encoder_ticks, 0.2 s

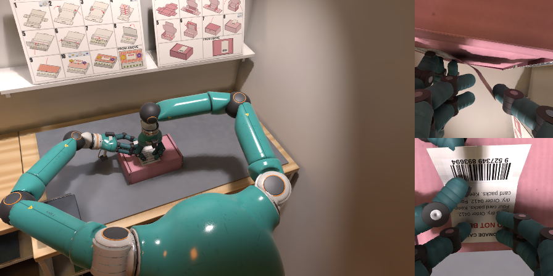R joints 129 42 -86 95 -80 83 -13, 498 3 100, 8 -2 -100, 5 -100 2, 27, tips 0 -23 145, 12 22 147, -12 21 146. L joints 88 63 -60 88 -33 50 21, 563 32 119, -3 -94 -34, 99 1 -12, 19, tips 0 19 145, 12 -18 146, -12 -18 146. Torso joints 374. Base. Camera -293 276 1024, 60 -40 -69, -44 -89 13
3511,2524,1070,3130,1140,2994,1904,27,0,-23,145,12,22,147,-12,21,146,3052,2760,1369,3044,1674,2616,2289,19,0,19,145,12,-18,146,-12,-18,146,374,0,0,2048

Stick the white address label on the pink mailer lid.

3500,2523,1063,3135,1128,2980,1908,32,0,-25,146,12,22,147,-12,26,149,3045,2763,1378,3054,1652,2596,2248,19,0,19,145,12,-18,146,-12,-18,146,373,0,0,2048
